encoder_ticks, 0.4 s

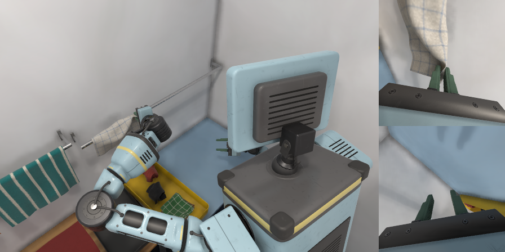R joints 23 13 -14 124 21 -64 -55, 506 -137 137, 76 40 -51, -65 38 -66, 40. L joints 123 54 -87 118 41 -74 159, 602 249 447, 92 5 -39, 39 -5 92, 9. Torso joints 463. Base. Camera -122 456 1099, 60 -39 -70, -52 -85 2
2309,2192,1888,3457,2288,1317,1421,40,3447,2659,1057,3389,2511,1207,3861,9,463,0,0,2048

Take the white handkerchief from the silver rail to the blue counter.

2310,2192,1889,3458,2288,1316,1421,40,3448,2659,1057,3391,2506,1208,3862,5,463,0,0,2048
